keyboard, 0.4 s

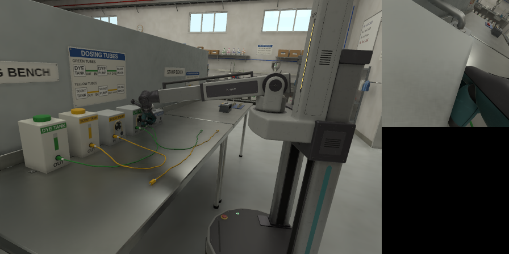R -281 400 1346, -24 97 -8, 34 16 93, 0, tips 17 36 104, 19 59 104, 7 32 69, -7 28 63, -17 31 56. Base. Camera 443, 2 27 96, 100 -6 0

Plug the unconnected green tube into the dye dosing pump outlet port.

> a7 w3 e4 thumb 0 0 -1
